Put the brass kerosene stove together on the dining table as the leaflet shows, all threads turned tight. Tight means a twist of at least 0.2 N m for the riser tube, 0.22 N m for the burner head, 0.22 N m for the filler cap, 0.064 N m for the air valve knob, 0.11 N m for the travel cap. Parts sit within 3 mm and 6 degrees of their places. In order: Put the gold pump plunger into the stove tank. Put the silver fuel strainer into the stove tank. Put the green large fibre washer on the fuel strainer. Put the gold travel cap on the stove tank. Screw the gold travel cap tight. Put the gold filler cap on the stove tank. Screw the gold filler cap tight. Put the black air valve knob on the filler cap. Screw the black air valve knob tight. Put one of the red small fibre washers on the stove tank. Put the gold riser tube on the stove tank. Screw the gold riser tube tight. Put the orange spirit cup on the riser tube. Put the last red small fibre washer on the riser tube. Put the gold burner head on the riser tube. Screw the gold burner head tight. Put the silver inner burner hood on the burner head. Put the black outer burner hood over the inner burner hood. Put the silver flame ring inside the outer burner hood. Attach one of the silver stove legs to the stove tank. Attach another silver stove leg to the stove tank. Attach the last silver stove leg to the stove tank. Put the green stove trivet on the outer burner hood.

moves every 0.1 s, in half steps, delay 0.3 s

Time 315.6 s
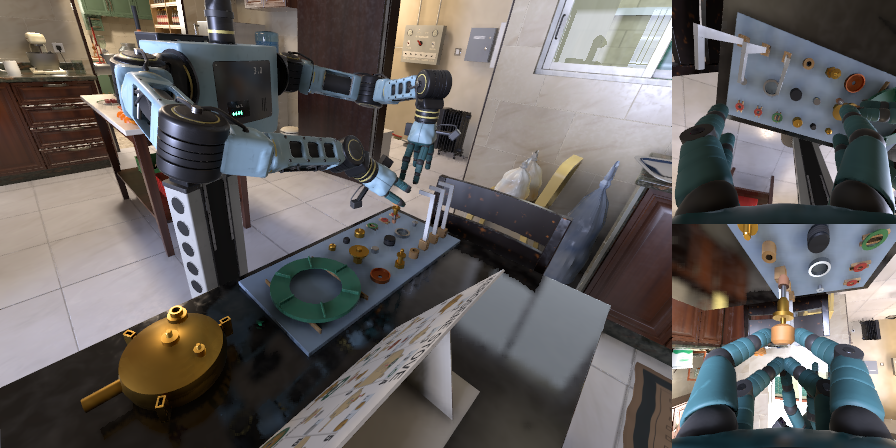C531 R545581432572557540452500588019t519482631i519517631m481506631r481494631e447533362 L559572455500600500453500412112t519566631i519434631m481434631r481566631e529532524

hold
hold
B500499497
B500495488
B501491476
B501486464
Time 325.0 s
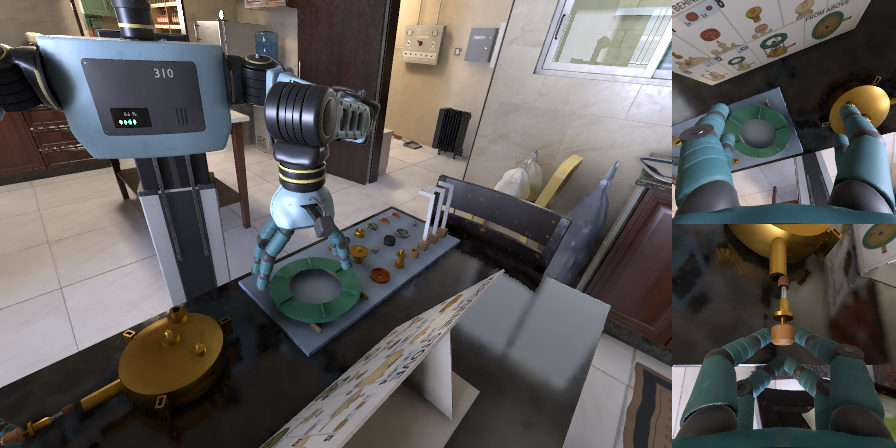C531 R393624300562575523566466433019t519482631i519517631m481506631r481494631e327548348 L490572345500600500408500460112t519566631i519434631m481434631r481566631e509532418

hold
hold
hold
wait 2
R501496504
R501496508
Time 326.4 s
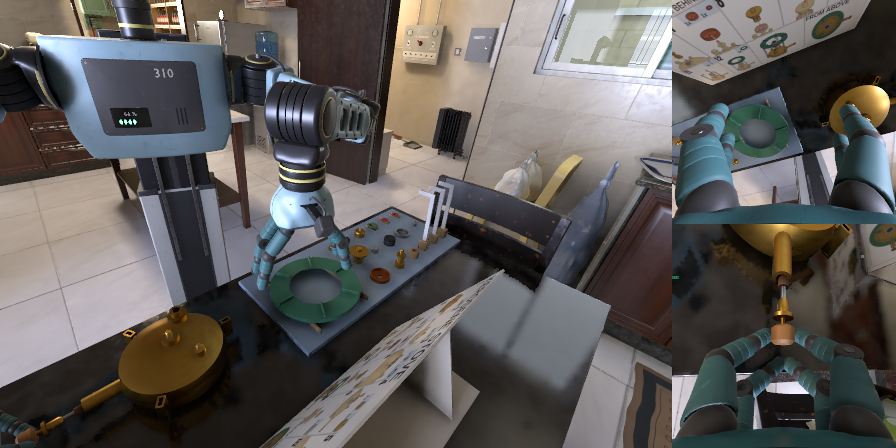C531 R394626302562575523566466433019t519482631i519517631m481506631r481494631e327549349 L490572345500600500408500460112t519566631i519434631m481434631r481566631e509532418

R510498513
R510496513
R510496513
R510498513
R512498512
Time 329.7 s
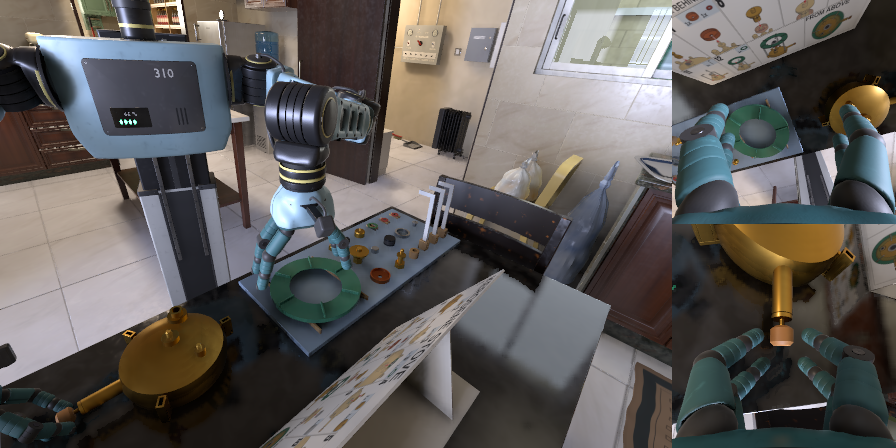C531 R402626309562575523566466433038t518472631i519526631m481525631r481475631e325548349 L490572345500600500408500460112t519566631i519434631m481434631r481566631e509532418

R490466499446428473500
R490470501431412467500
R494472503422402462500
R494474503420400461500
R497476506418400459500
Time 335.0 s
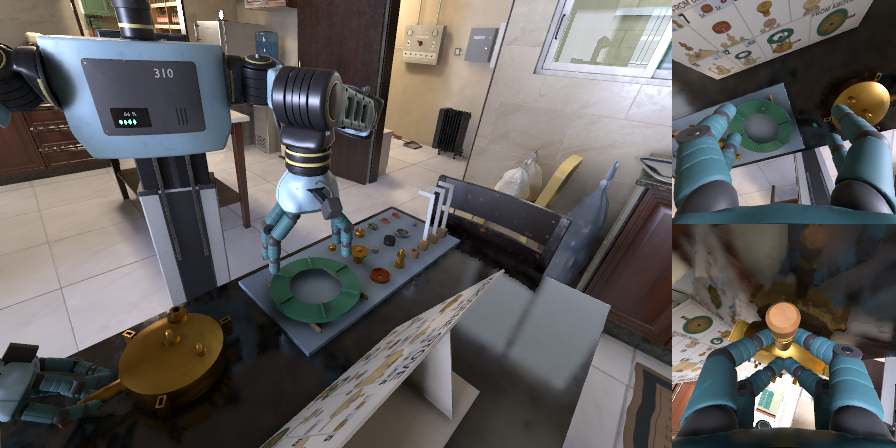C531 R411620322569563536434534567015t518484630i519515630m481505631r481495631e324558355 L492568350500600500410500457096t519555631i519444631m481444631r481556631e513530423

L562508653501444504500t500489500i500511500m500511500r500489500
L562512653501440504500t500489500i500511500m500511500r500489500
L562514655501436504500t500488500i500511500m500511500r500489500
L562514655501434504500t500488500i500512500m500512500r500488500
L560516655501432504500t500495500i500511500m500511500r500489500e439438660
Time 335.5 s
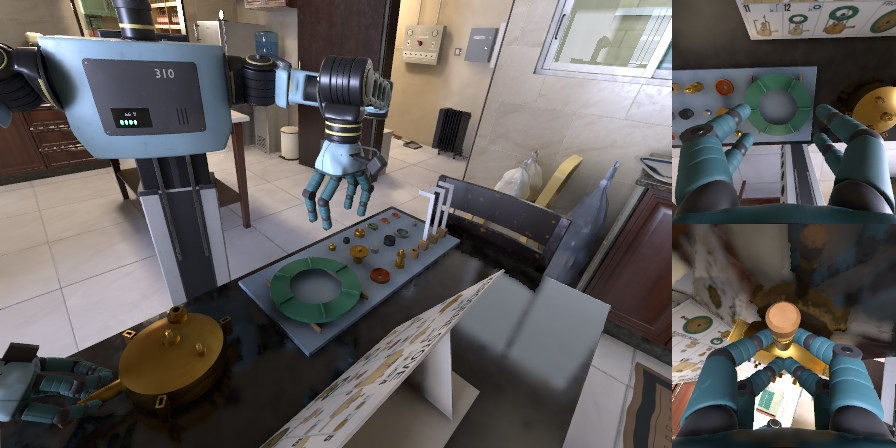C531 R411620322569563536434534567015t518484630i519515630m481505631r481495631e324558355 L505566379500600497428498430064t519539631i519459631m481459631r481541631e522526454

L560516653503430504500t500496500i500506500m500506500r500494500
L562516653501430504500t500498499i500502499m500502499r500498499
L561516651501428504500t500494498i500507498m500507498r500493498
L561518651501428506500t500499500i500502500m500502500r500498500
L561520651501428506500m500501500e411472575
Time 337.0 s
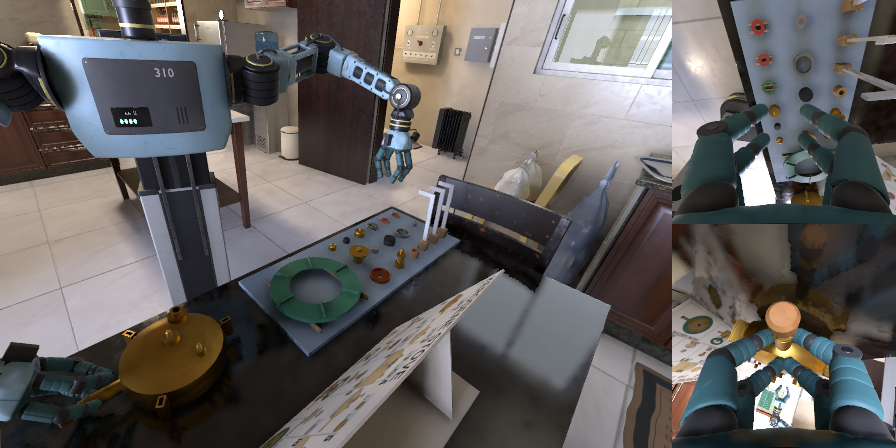C531 R411620322569563536434534567015t518484630i519515630m481505631r481495631e325558355 L547584471495599491564496423032t519524631i519476631m481476631r481524631e487507514

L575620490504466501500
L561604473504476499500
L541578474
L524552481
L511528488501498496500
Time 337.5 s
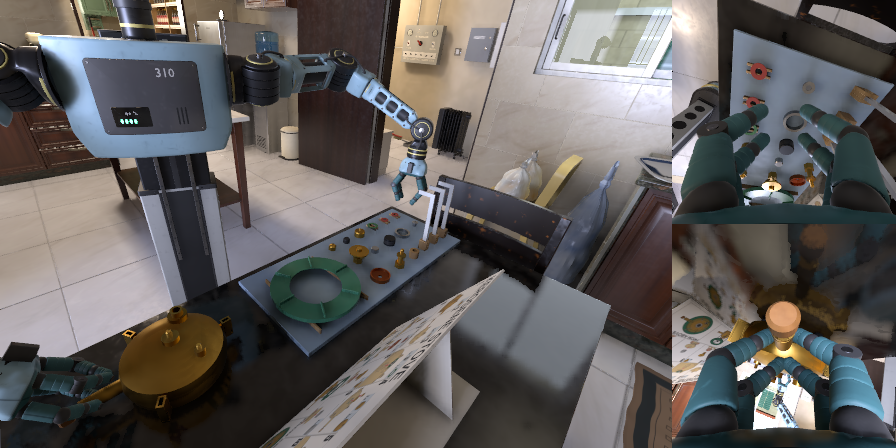C531 R411620322569563536434534567015t518484630i519515630m481505631r481495631e325558355 L565608481494599490588501452032t519524631i519476631m481476631r481524631e503517503

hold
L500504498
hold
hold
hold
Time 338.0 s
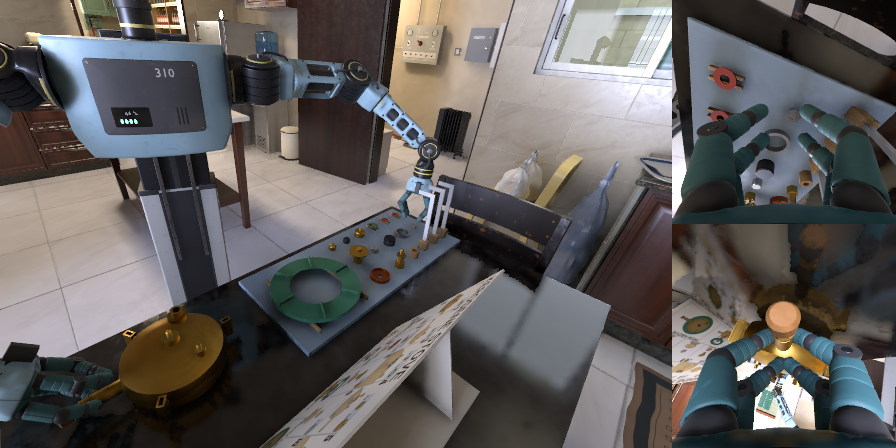C531 R411620322569563536434534567015t518484630i519515630m481505631r481495631e324558355 L571620477495599491590501457032t519524631i519476631m481476631r481524631e511522494

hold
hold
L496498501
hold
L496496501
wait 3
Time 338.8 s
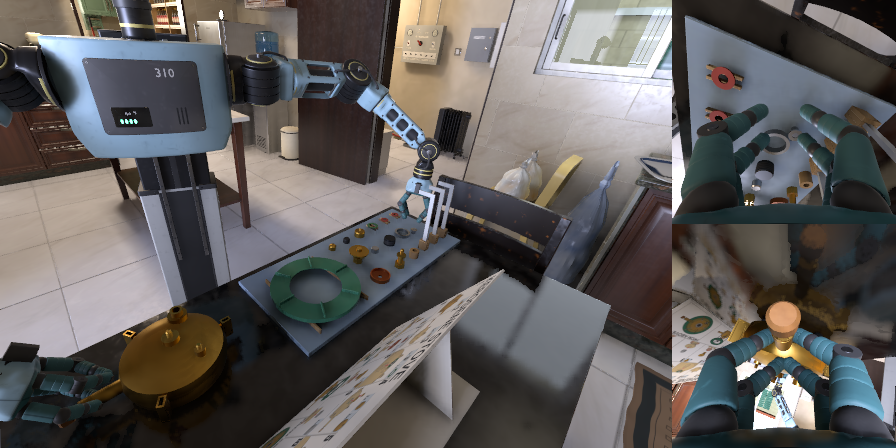C531 R411620322569563536434534567015t518484630i519515630m481505631r481495631e325558355 L571620477495599491590500457032t519524631i519476631m481476631r481524631e511522494

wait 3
L498492502500508498500e495504507
L496484503499518496500e486502518
L496476503499534490500e484496527
L492474503498550486500
L493472505499568482500
L489470506501582480500
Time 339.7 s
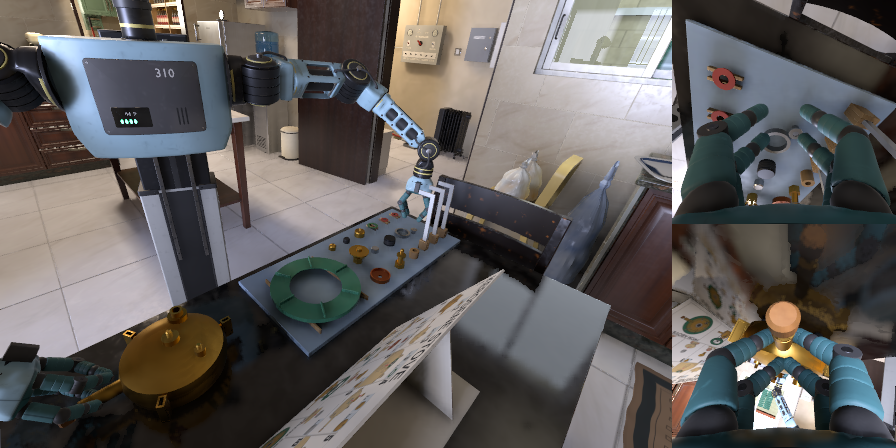C531 R411620322569563536434534567015t518484630i519515630m481505631r481495631e324558355 L571619477496600491589500454032t519524631i519476631m481476631r481524631e510522495

L487472508503590477500
L487474508505592477500e461490540
L485476510507592477500
L483478510507592477500
L481482511509590477500
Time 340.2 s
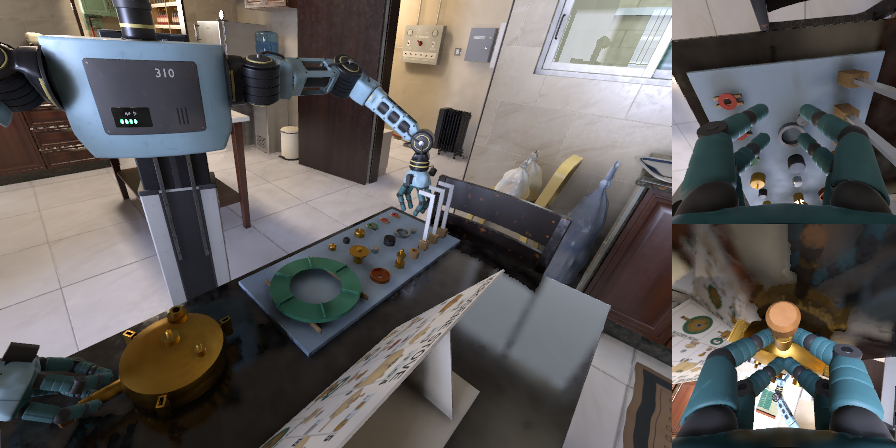C531 R411620322569563536434534567015t518484630i519515630m481505631r481495631e325558355 L569613478504600491555490417032t519524631i519476631m481476631r481524631e504519502

L479484511513590476500
L477488511515590476500e465490527
L477488509517590477500e465490525
L480490503519590477500e471492520
L486492498523590477500e476492515
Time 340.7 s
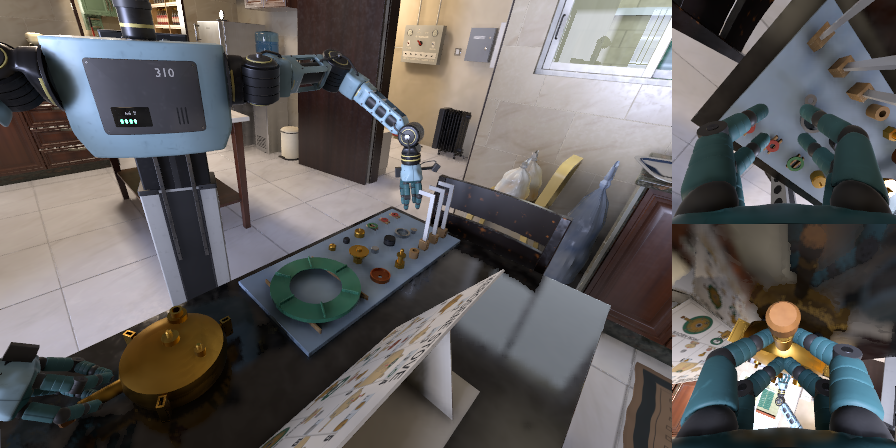C531 R411620322569563536434534567015t518484630i519515630m481505631r481495631e325558355 L567609480516598491490493401032t519524631i519476631m481476631r481524631e496517510

L492494489525590476500
L498496484525588476500
L503498481527588478500
L506502483529586478500e505490495
L508504483533586477500e509492493
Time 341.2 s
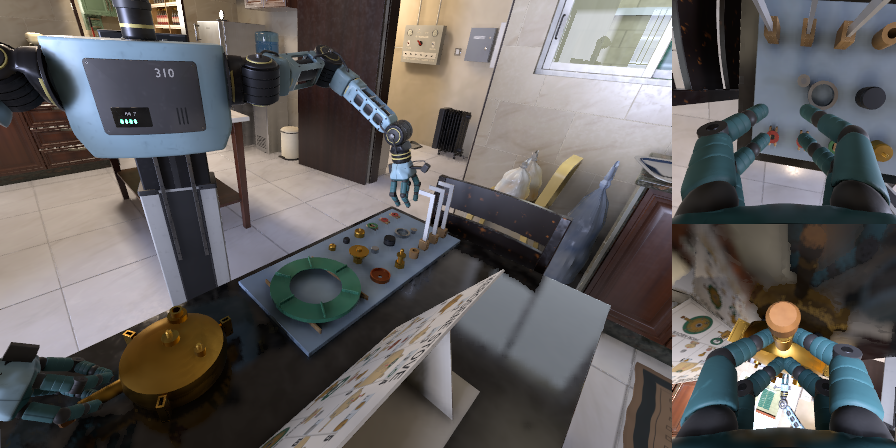C531 R411620322569563536434534567015t518484630i519515630m481505631r481495631e325558355 L563607480527596492431514429032t519524631i519476631m481476631r481524631e490515514

L508504483535586477500e513492490
L510506482537586477500e513490490
Ri500478489r500522487 L510506484537584477500
L510508484539582476500
L508510485541582476500
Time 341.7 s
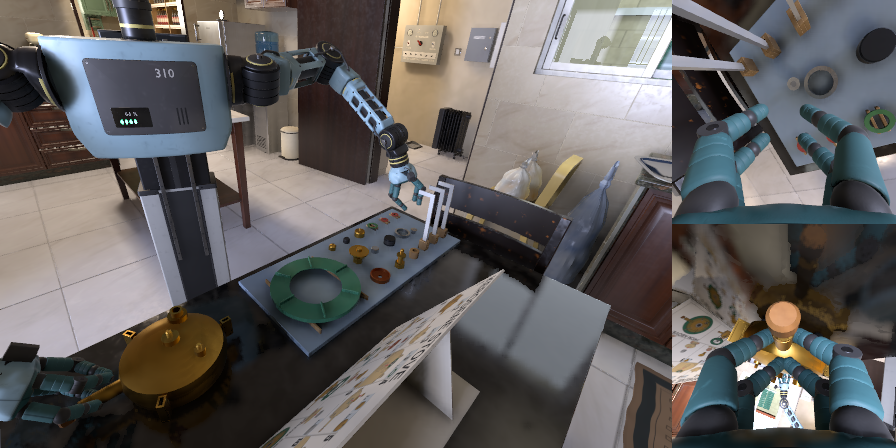C531 R411620322569563536434534567015t518484630i519515630m481505631r481495631e325558355 L565608476538592492408537489032t519524631i519476631m481476631r481524631e491512513

L508512483543580478500e518498485
L508512483545580478500e516504488
L510514484549578477500
L510516484549578477500
L510518484551576477500
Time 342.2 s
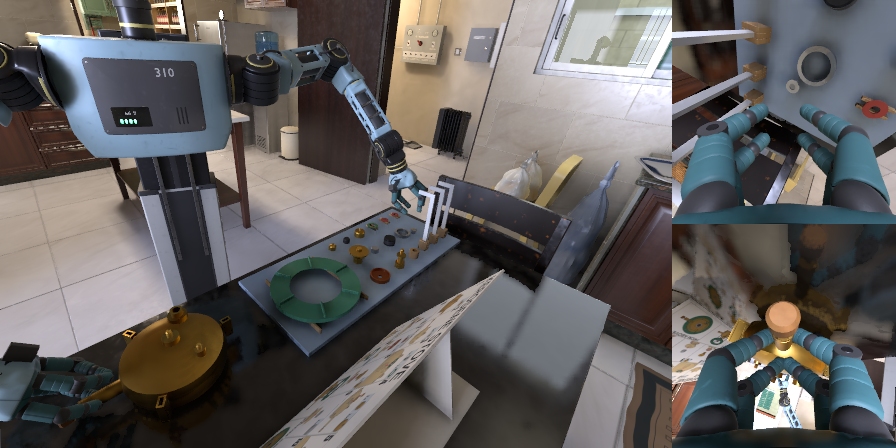C531 R411620322569563536434534567014t518484630i519515630m481505631r481495631e325558355 L568610472549587492429545554032t519524631i519476631m481476631r481524631e495510509

L512518484551574477500
L510518486550566479500
L508518487544558482500e518520485
L509518489534542485500e509528495
L507516491523528491500e502534502
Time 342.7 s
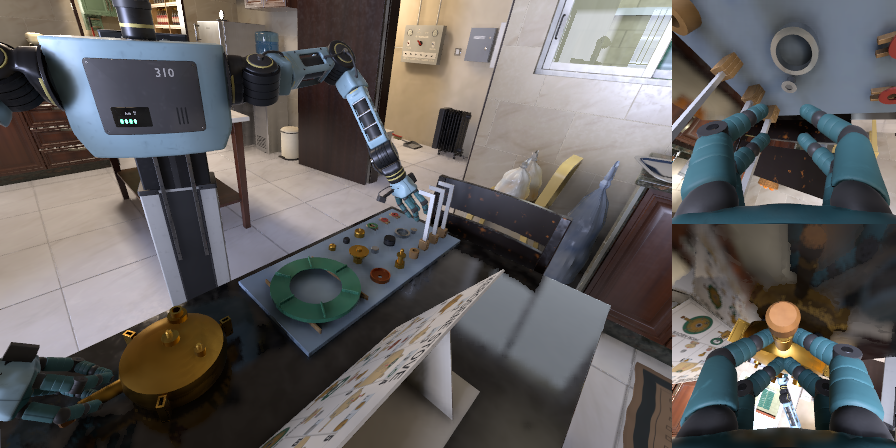C531 R411620322569563536434534567014t518484630i519515630m481505631r481495631e325558355 L571614469558581493479524595032t519524631i519476631m481476631r481524631e500512506

L503512494513516494500e499528504
Le497514505
hold
hold
hold
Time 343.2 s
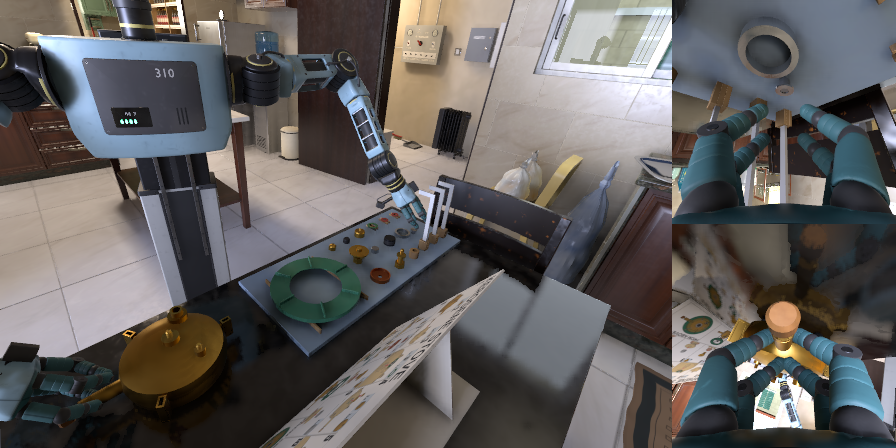C531 R411620322569563536434534567014t518484630i519515630m481505631r481495631e324558355 L573617466564577493510501599032t519524631i519476631m481476631r481524631e502517505

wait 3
L500504502
L502510502e502514500
Re502498500 L502520502e497530505
L501528504498498500500e491542507
L499526504e491542507
L498522502e493534505
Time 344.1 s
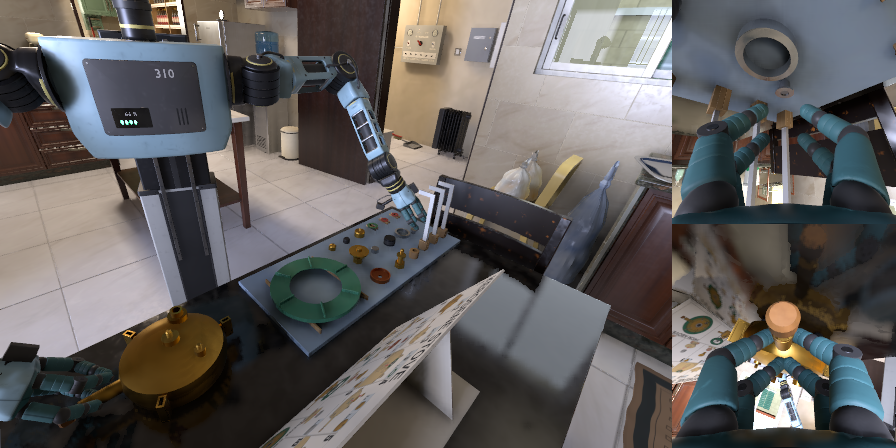C531 R411620322569563536434534567014t518484630i519515630m481505631r481495631e324558355 L573618466564576493511500599032t519524631i519476631m481476631r481524631e502519505

L496512501e493522505
Le496512503
hold
Lt500495500i500506500m500505500r500494500
hold
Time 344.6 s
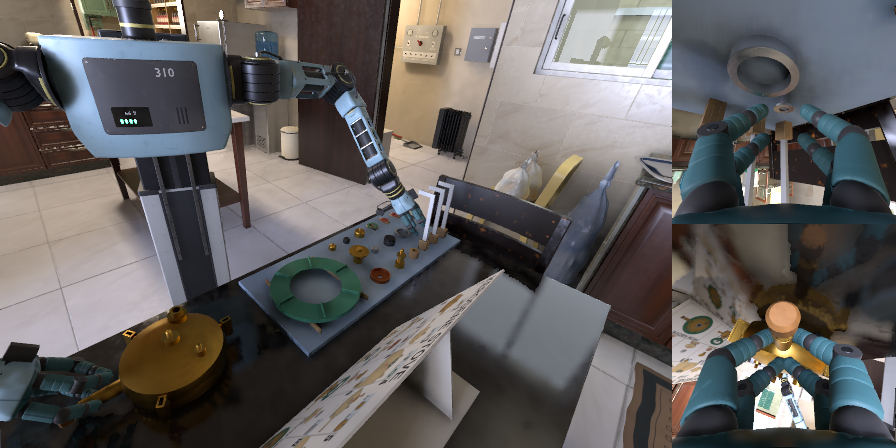C531 R411620322569563536434534567014t518484630i519515630m481505631r481495631e325558355 L574624466564576493511500599032t519524631i519476631m481476631r481524631e500526506

hold
Lt500497499i500505498m500504499r500495498
Lt500495499i500507498m500506499r500493498
Lt500495500i500505500m500504500r500495500
Lt500501501i500498501m500503501
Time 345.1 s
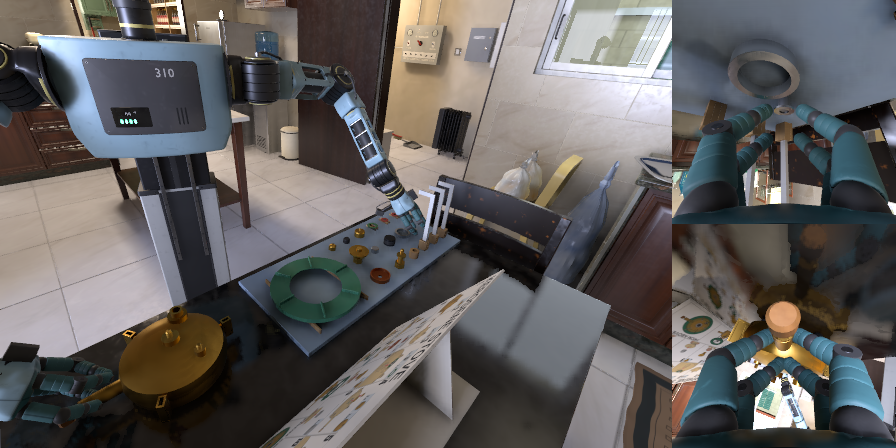C531 R411620322569563536434534567014t518484630i519515630m481505631r481495631e325558355 L573624466564577493510500599022t519519631i519481631m481480631r481519631e499526507

Lt500502500m500503501r500498501
Lm500504501r500496501
Lm500505500r500495500
Lm500505500r500495500
Lm500506500r500494500
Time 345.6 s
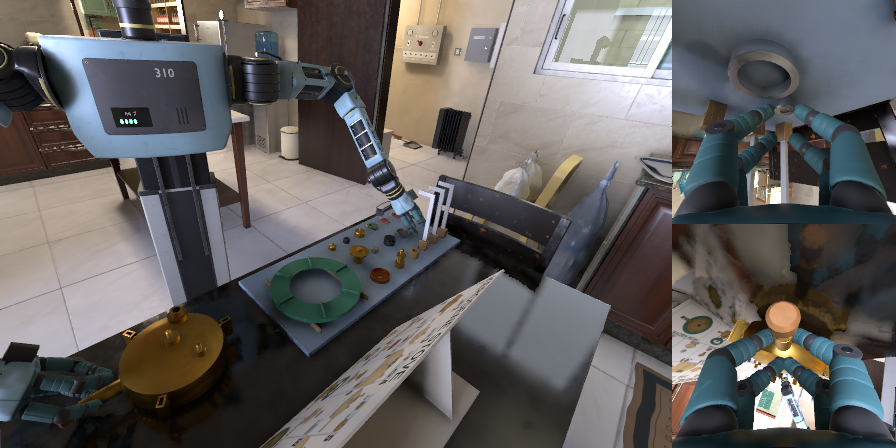C531 R411620322569563536434534567014t518484630i519515630m481505631r481495631e325558355 L573624466564577493510500599020t519518631i519482631m481485631r481513631e499526507

Lm500505500r500495500
Li500501500r500498500
Lt500496499i500507498m500505497r500495497
Lt500496500i500506499m500504499r500498499
Lt500496500i500505500r500498500
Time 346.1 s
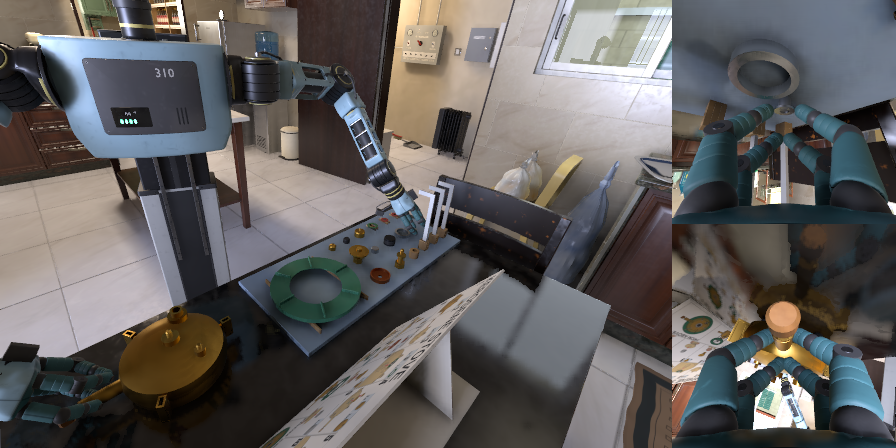C531 R411620322569563536434534567014t518484630i519515630m481505631r481495631e325558355 L573624466564577493510500599021t519519631i519481631m481492631r481507631e500526507

Lt500499499i500503499m500504498r500496498
Lt500497499i500506498m500507497r500492497
hold
Lt500496499i500507498m500508497r500492497
hold
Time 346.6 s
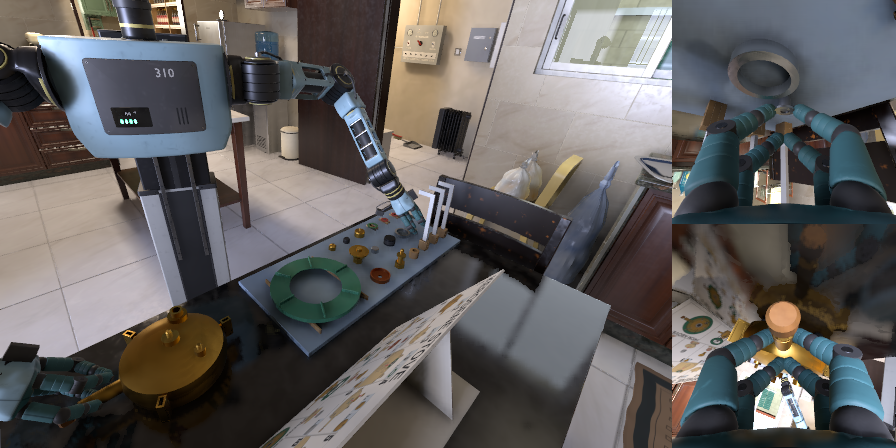C531 R411620322569563536434534567014t518484630i519515630m481505631r481495631e325558355 L573624466564577493510500599017t519517631i519484632m481493631r481507632e499526507

hold
L500488500
L498474498
L484454486498498502500
Re502502500 L468440470495494505500e493454507
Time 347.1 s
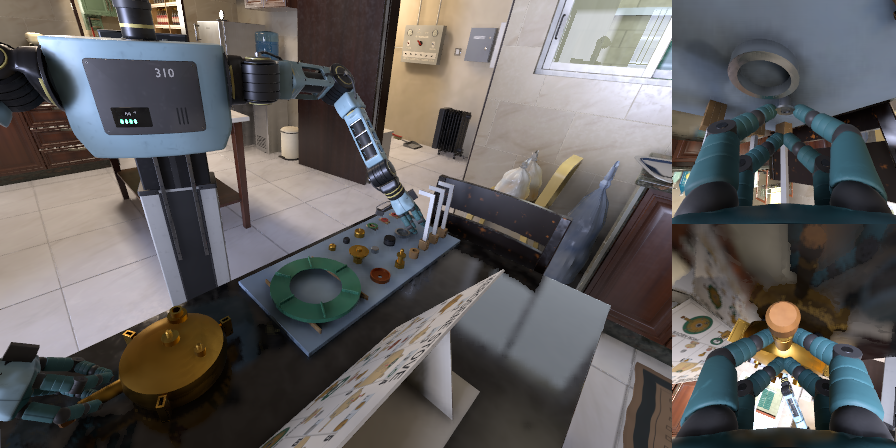C531 R411620322569563536434534567014t518484630i519515630m481505631r481495631e325558355 L573624466564577493510500599016t519517631i519485631m481494631r481506631e499526507

Re502502500 L448438449487486510500e502444498
L436444434480476515500e509446489
L429456427476468519500e514450484
L427466427475466522500e514472482
L428472429475464524500
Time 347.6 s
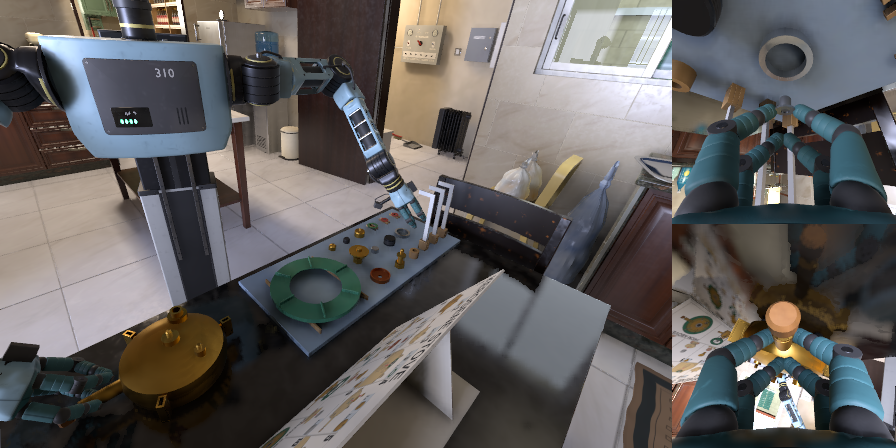C531 R411620322569563536434534567014t518484630i519515630m481505631r481495631e325558355 L569615462562578493507504600016t519517631i519485631m481494631r481506631e498519508

L430476433477464523500
L433478437477462521500
L435482438479462521500
L437482440479462521500
L438484444481462523500e516520486
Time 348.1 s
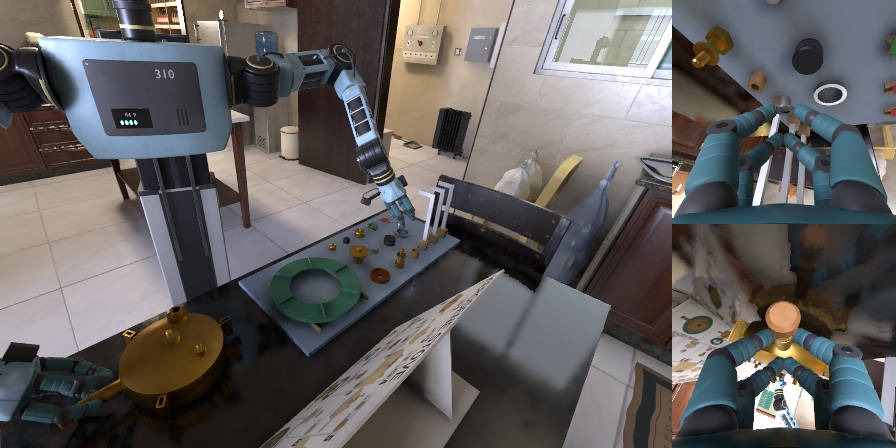C531 R411620322569563536434534567014t518484630i519515630m481505631r481495631e324559355 L555607447552585493481520596016t519517631i519485631m481494631r481506631e500513505

L440484446481460523500e516522486
L440486448483460523500e520522481
L442486449483460523500e519522479
L442486449485460522500e523516475
L443488451487460522500e524514472
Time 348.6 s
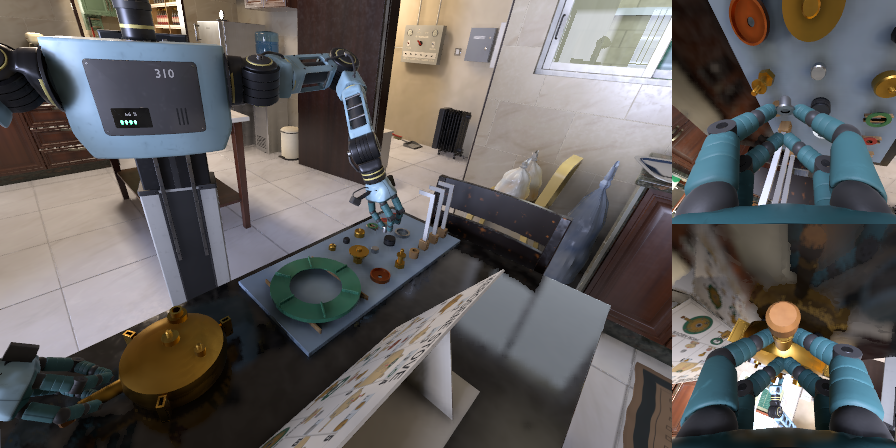C531 R411620322569563536434534567014t518484630i519515630m481505631r481495631e324558355 L541604434540591493452528583016t519517631i519485631m481494631r481506631e503516503

L445488453487460522500
L445488453489458522500
L445488455489458522500
L443488455491458521500
L443488455493458521500
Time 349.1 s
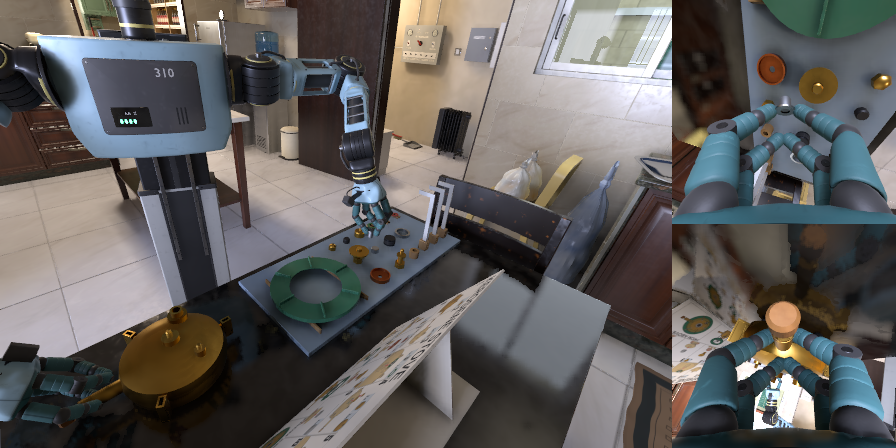C531 R411620322569563536434534567014t518484630i519515630m481505631r481495631e325558355 L529602423527596492425526561016t519517631i519485631m481494631r481506631e508520498

L444490457493458523500
L446490457495458523500
L446490457495458523500
Rt500512496 L446488457497458521500
L444488459497456521500
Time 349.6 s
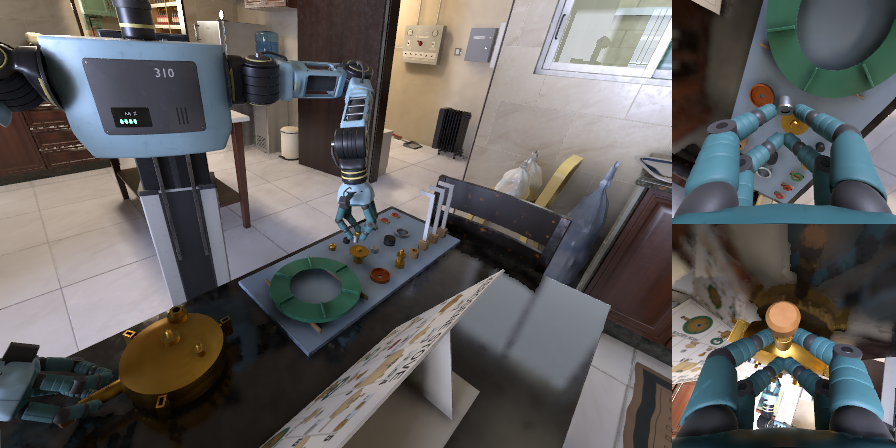C531 R411620322569563536434534567014t518484630i519515630m481505631r481495631e324558355 L518599413514599493407516533016t519517631i519485631m481494631r481506631e513522490

L444490459499456522500
L444490461501456522500
L444490461501458522500
L444490461503458522500
L444490459503458522500
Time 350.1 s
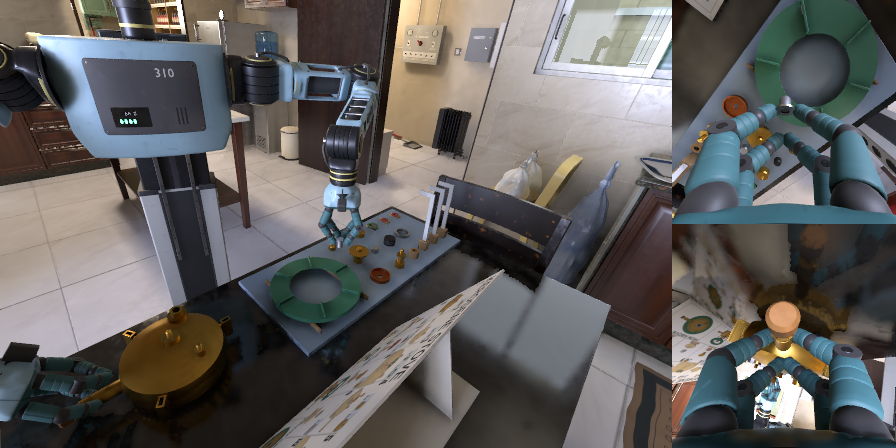C531 R411620322569563536434534567015t518484630i519515630m481505631r481495631e324558355 L506597404501600493400501502016t519517631i519485631m481494631r481506631e517523481

L442490462505456522500
L442490462505456522500
L440490462507458521500
L440490462509458523500e508498444
L440490462509458523500
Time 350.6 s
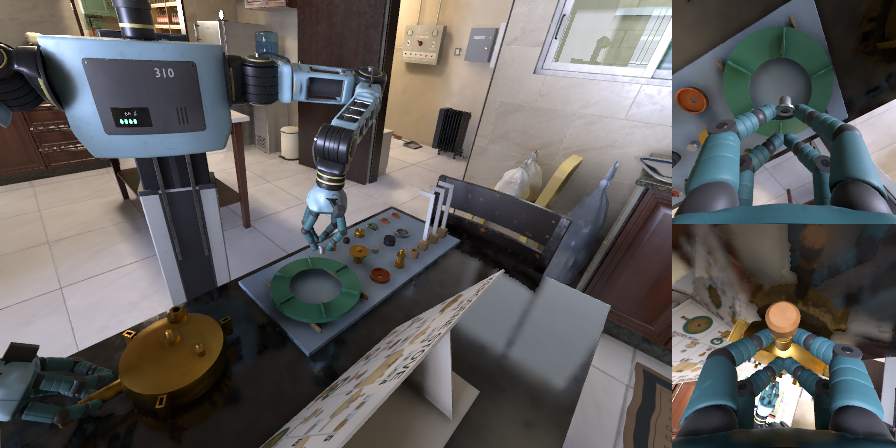C531 R411620322569563536434534567015t518484630i519515630m481505631r481495631e324558355 L494595395487599493406486470016t519517631i519485631m481494631r481506631e520524471

L440490462511458521500
L438492462513458520500
L436492460513460520500
L436492460515460522500
L434490461515460522500
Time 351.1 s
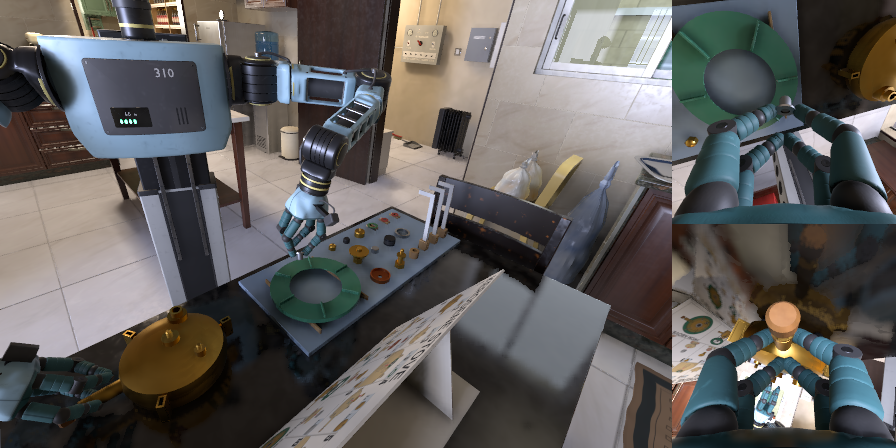C531 R411620322569563536434534567015t518484630i519515630m481505631r481495631e324558355 L481594387474596494423475441016t519517631i519485631m481494631r481506631e522524460

L432490461515460522500
L430492459517460520500
L428492460519460520500
L425494458519460520500
L423494456521462521500e483506436
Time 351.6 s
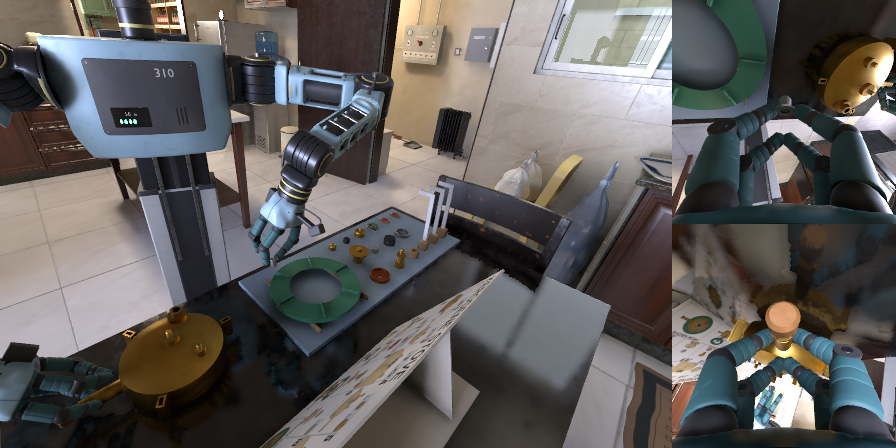C531 R411620322569563536434534567015t518484630i519515630m481505631r481495631e324558355 L467592378461592495448473419016t519517631i519485631m481494631r481506631e521525448

L421494456521462521500
L417496455523464521500
L412498452523464521500
L404504451525464521500
L402512449523466519500
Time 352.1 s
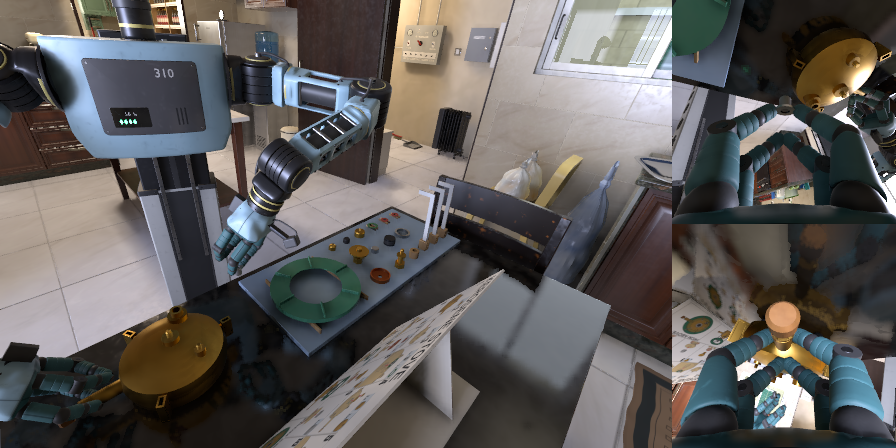C531 R411620322569563536434534567015t518484630i519515630m481505631r481495631e324558355 L451591368449586496477482404016t519517631i519485631m481494631r481506631e518527435

L411530454518474516500
L426546464512482511500
L455548480
L477540493
L494526499
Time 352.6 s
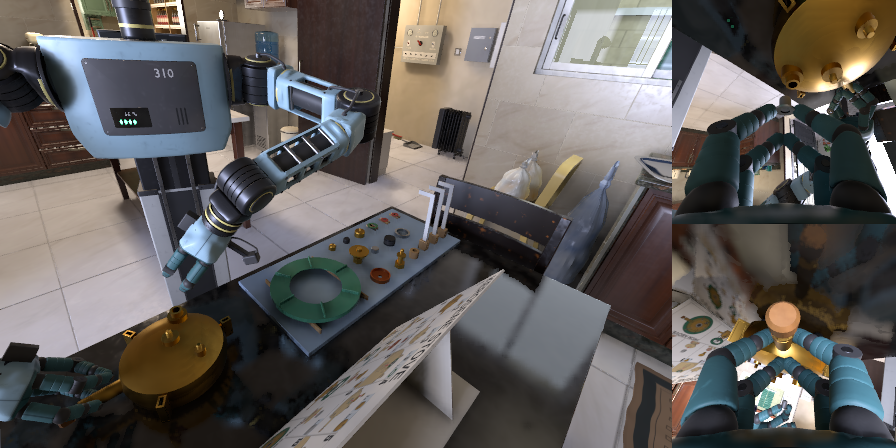C531 R411620322569563536434534567015t518484630i519515630m481505631r481495631e324558355 L432593357438579497502498400016t519517631i519485631m481494631r481506631e510532419

hold
hold
hold
hold
hold
